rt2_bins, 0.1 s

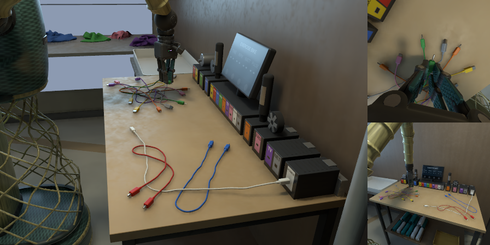R 677 -107 107, 0 0 -100, -86 -51 0, 12. Base. Camera 564 -1401 523, 13 89 -43, 99 -13 2

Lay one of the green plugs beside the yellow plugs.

0 113 123 129 128 128 97 255 128 128 128
